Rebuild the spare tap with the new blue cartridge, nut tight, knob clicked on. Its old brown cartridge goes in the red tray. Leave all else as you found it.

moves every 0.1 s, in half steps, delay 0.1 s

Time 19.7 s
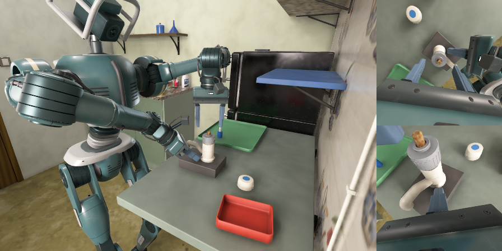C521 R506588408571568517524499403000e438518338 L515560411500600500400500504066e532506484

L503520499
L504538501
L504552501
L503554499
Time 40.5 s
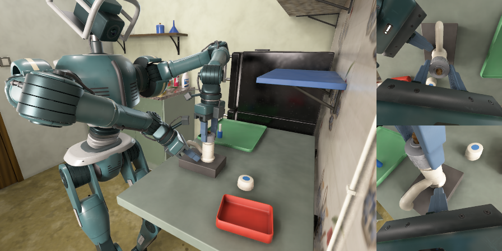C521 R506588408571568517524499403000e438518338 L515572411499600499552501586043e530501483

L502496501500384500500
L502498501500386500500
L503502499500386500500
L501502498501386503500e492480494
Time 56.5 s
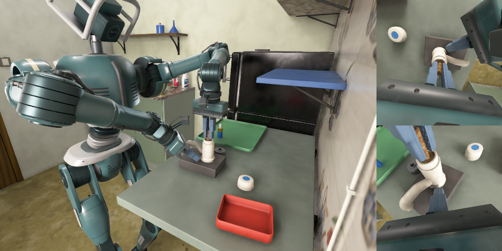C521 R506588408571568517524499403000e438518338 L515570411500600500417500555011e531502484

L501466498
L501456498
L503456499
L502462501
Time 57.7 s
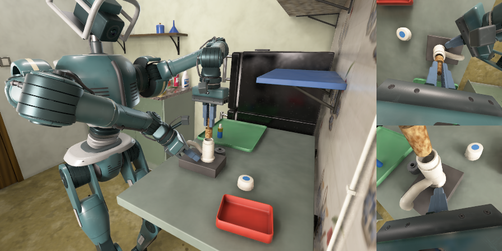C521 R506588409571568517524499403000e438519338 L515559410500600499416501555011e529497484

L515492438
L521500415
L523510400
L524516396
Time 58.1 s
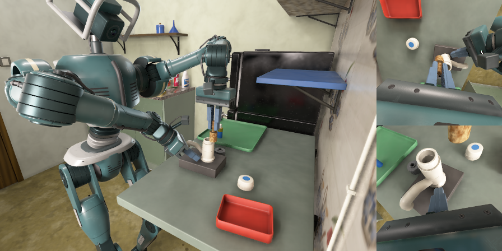C521 R506588408571568517524499403000e438519338 L519559394500600500416500555011e528497469

L525522394
L525528394
L524532396
L526536397
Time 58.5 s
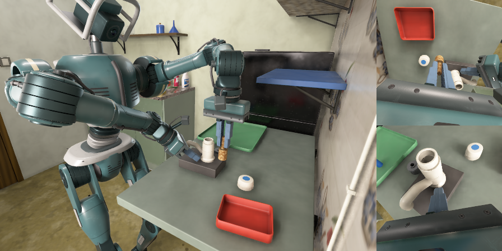C521 R506588409571568517524499403000e438518338 L523564372500600500417500555011e522503447

L525544401
L522556409
L517574432
L513584456
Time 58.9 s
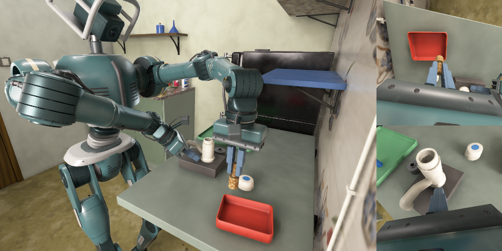C521 R506588408571568517524499403000e438518338 L527575355500600500417500555011e512514428

L510576478499500502500
L507558493
L506542499
L503530499
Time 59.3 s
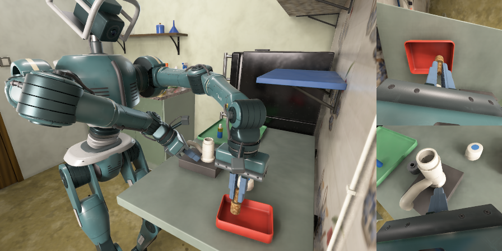C521 R506588409571568517524499403000e438518338 L528588352500600500417500555011e509523424

L503518499
hold
hold
L503502499500500500500
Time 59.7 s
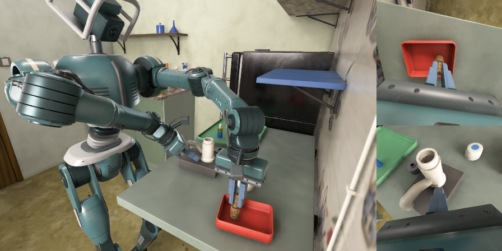C521 R506588409571568517524499403000e438519338 L528590352500600500417500555011e509524424

hold
L504502498500500500520
hold
L501500498
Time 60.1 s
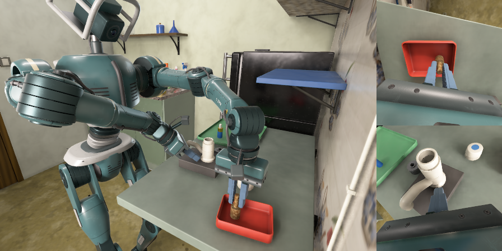C521 R506588409571568517524499403000e438519338 L528590352500600499417500555024e509524424

hold
L501496498
L503480499
L502458501
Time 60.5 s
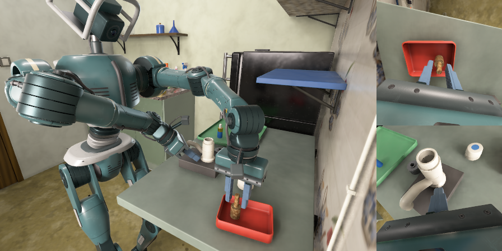C521 R506588409571568517524499403000e438519338 L528587352500600500417500555031e509522424

L502428504
L502410511
L505420539
L504442570
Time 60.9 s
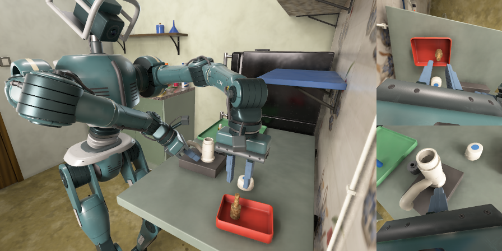C521 R506588408571568517524499403000e438519338 L528571355500600499417501555031e512512429

L506466598e565444604
L505486612
L504500616502500501500
L506504617
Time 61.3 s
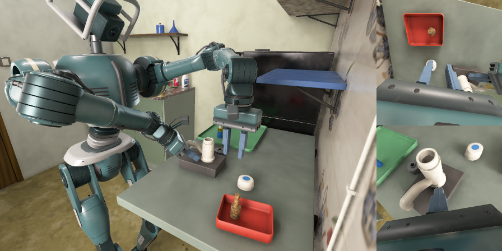C521 R506588409571568517524499403000e438519338 L528566377500600499417501555031e525503452

L506504617
L506506617
L507508615
L509510617
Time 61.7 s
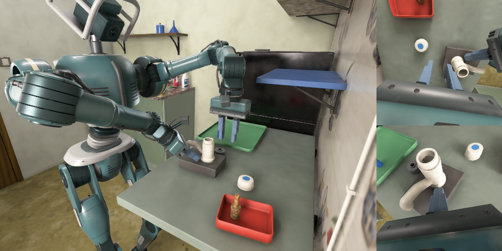C521 R506588409571568517524499403000e438519338 L529566402500600499417501555031e530502477

L509514617
L511516616
L514518615
L515520614
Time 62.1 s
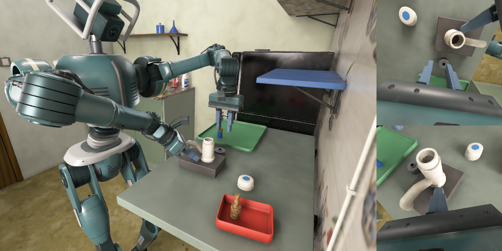C521 R506588409571568517524499403000e438519338 L530568426500600499417501555031e529506501

L515522614e468536613
L516524612e459540608
L518524610
L516524612
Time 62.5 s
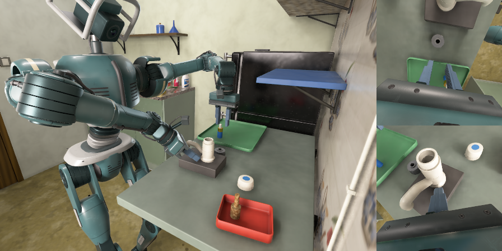C521 R506588409571568517524499403000e438518338 L533572450500600499417500555031e521515524

L516524609
L516522602
L514518584
L510514560
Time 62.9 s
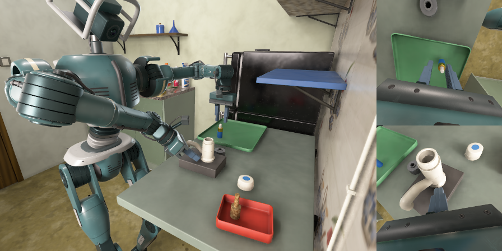C521 R506588409571568517524499403000e438518338 L535576471500600499417500555031e507528541

L508508532
hold
hold
hold
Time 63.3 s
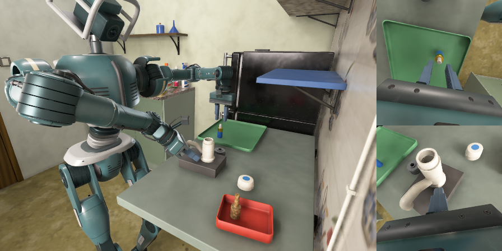C521 R506588408571568517524499403000e438518338 L536577475500600500417500555031e504530543

L504514498
L504528498
L502536497
L501536498
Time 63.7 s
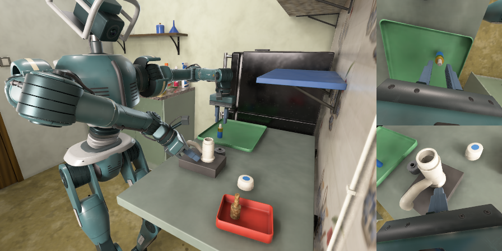C521 R506588409571568517524499403000e438518338 L536582475500600500417500555031e504530543

L501530498
L503522499
L504514498
hold
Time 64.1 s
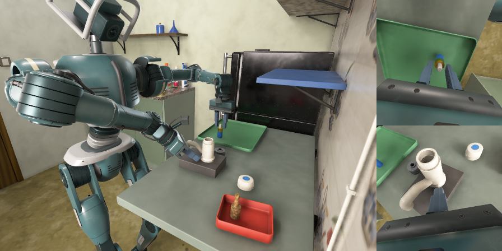C521 R506588409571568517524499403000e438518338 L536586475500600500417500555031e504530543

hold
L503500499500500500470
hold
hold
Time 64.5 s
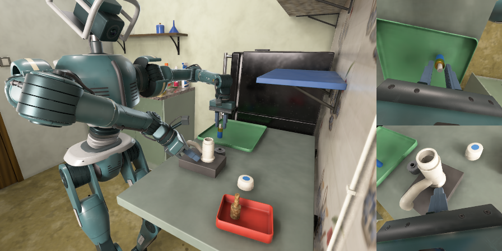C521 R506588409571568517524499403000e438518338 L536586475500600500417500555019e504530543

hold
hold
hold
hold
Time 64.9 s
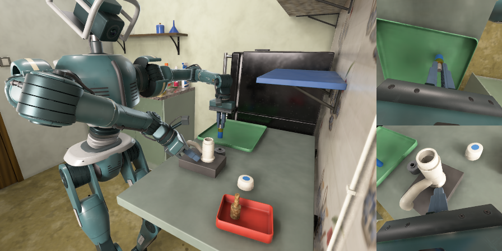C521 R506588409571568517524499403000e438518338 L536586475500600500417500555010e504530543

hold
L503484499
L501464498
L497440486
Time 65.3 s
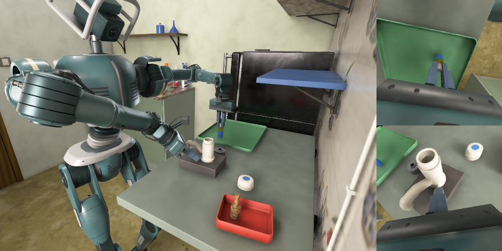C521 R506588409571568517524499403000e438518338 L536583475500600500417500555010e504530543

L492428473
L486430449
L479440428
L474452413e554442440
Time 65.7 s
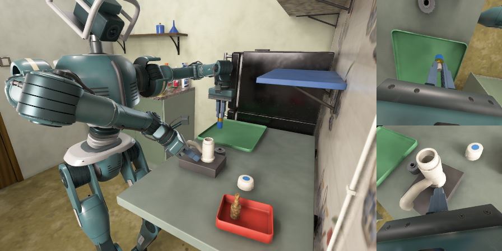C521 R506588409571568517524499403000e438518338 L533568465500600500417500555010e512524537

L473462407e552432429
L473466407
L473468407
L472470405
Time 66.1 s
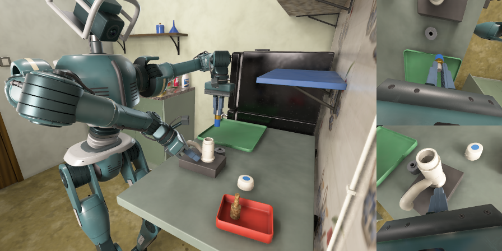C521 R506588409571568517524499403000e438518338 L526560446500600500417500555010e522510521

L472474405
L472480402
L471484403e516454405
L471492406e509460407
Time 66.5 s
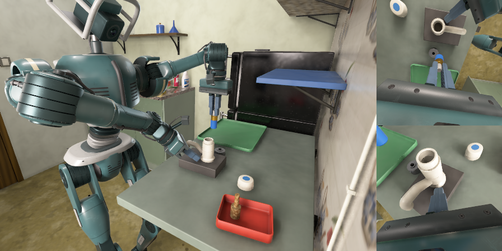C521 R506588409571568517524499403000e438518338 L520556426500600500417500555010e527500501

L474496413
L481500435
L490500454
L496502478
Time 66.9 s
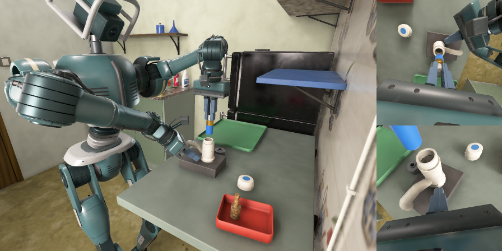C521 R506588408571568517524499403000e438518338 L515555412500600500417500555010e528495486

hold
hold
hold
L504510498
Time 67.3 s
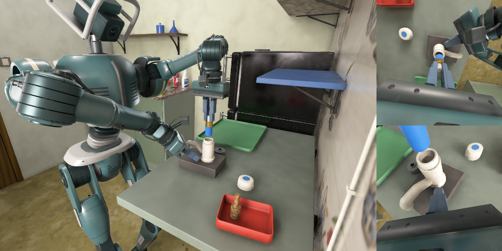C521 R506588409571568517524499403000e438518338 L515555411500600499417500555010e528495485

L504520498
L504526498
L503528499
L503528499
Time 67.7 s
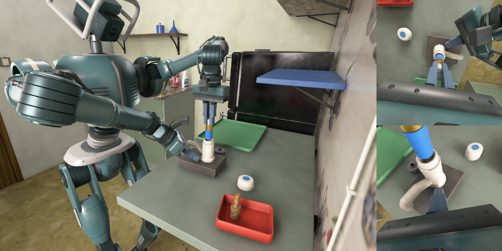C521 R506588409571568517524499403000e438518338 L515560411500600500417500555010e529497485

L503526499
L503526499
L504528498
L504530498
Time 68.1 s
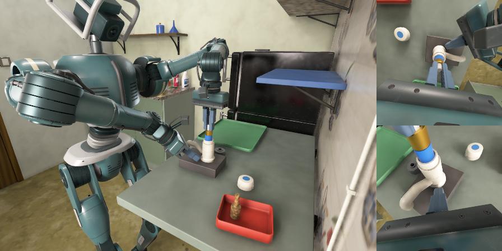C521 R506588409571568517524499403000e438518338 L515564411500600500417500555010e530499484

L502528497
L502528497
L504528498
L503528499
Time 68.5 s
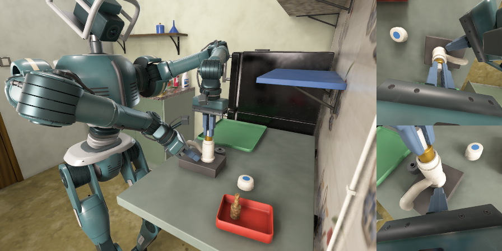C521 R506588409571568517524499403000e438518338 L515569411500600500417500555010e530501483

L503530499
hold
L503532499
hold
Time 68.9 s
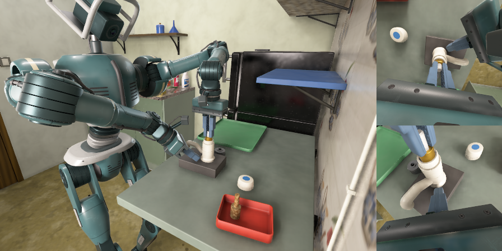C521 R506588409571568517524499403000e438519338 L515569411500600499417501555010e530501484

hold
L503516499502500501540
L503504499502500501540
L503498499500500500540
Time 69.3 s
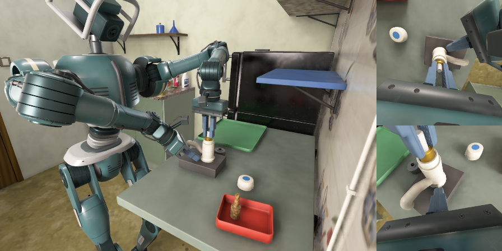C521 R506588408571568517524499403000e438519338 L515569411500600500417500555023e530501483

L503494499500500500540
L503480499499500502532
L504468501
L517460521e492482530
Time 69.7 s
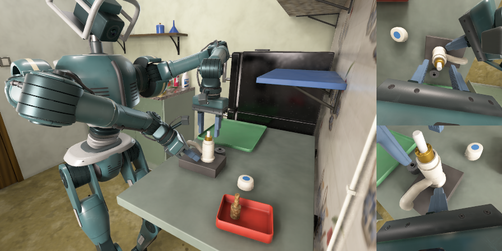C521 R506588408571568517524499403000e438518338 L515566411500600499417500555059e530500484

L530462544500498500500
L545478566
L551498578500498500500
L551524578
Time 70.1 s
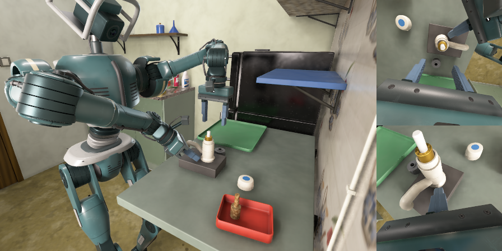C521 R506588409571568517524499403000e438518338 L523560423500600499416500554064e528501499

L548544568502498501500
L533570544
L518590517
L506594502e508524496
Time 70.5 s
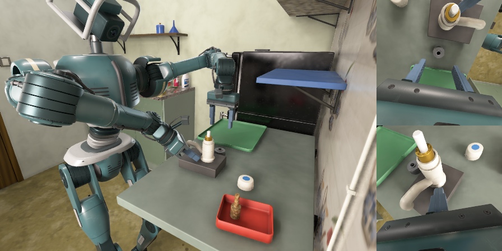C521 R506588409571568517524499403000e438518338 L529573434499600500416500554064e528510508

L504586498e508516488
L504568498e507516493
L504548498
L501524498
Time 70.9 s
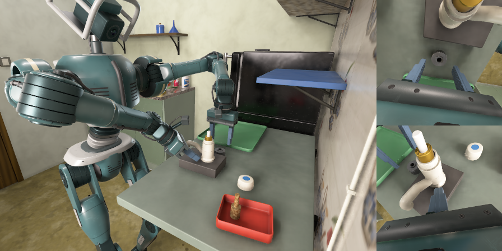C521 R506588408571568517524499403000e438518338 L529588434499600500416500554064e529513506

hold
L501502498
hold
L504504498
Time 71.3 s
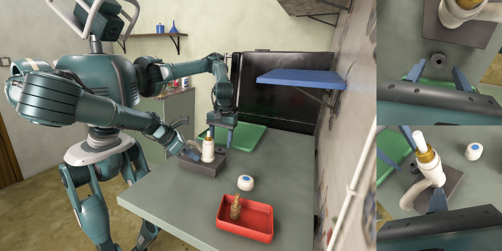C521 R506588409571568517524499403000e438518338 L529589434500600500416500554064e529513506

L504516498
L504530498
L504542498
L504544498
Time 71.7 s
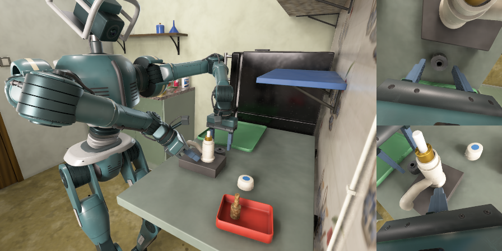C521 R506588409571568517524499403000e438518338 L530594433500600500416500554064e530515505

L503538499
L503528499
L503516499
hold
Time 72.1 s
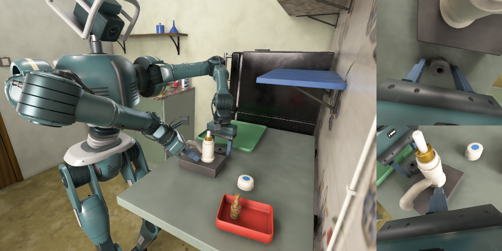C521 R506588409571568517524499403000e438518338 L530600433500600500416500554064e531517504

hold
L501502498500500500460
L501502498500500500460
L503502499500500500460
